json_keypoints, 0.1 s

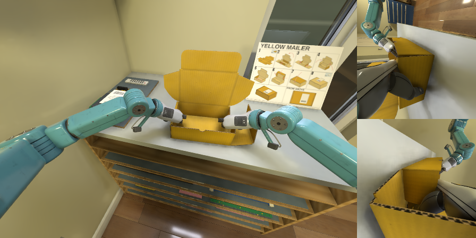R 624 -81 905, 72 9 -69, -17 98 -5, 0, tips 14 40 124, 21 54 126, 4 53 124. L 593 144 907, 67 8 -73, -5 100 5, 5, tips 15 -39 124, 21 -58 125, 4 -59 125. Base. Head 14 43. Camera 168 20 1315, 71 18 -68, 25 -97 0
{"right": {"points": [537.3, -91.2, 987.8, 625.4, -90.8, 905.7, 622.0, -71.1, 904.6], "thumb": [14.4, 40.4, 124.3], "index": [20.6, 54.4, 125.7], "middle": [4.3, 53.1, 124.5]}, "left": {"points": [512.5, 135.2, 995.0, 592.8, 156.8, 907.6, 594.1, 132.0, 906.2], "thumb": [14.9, -38.8, 124.0], "index": [21.4, -58.4, 125.1], "middle": [3.9, -58.9, 124.6]}, "base": [0.0, 0.0, 0.000], "head": [0.251, 0.748]}

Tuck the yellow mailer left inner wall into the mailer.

{"right": {"points": [538.6, -90.8, 986.6, 626.6, -90.3, 904.4, 623.3, -70.6, 903.3], "thumb": [14.4, 41.4, 123.8], "index": [20.1, 53.9, 125.2], "middle": [4.3, 53.1, 124.0]}, "left": {"points": [511.9, 135.8, 976.1, 594.1, 155.1, 890.3, 595.0, 135.2, 889.0], "thumb": [19.0, -57.3, 116.5], "index": [20.4, -49.4, 121.2], "middle": [4.5, -58.5, 124.6]}, "base": [0.0, -0.1, 0.000]}
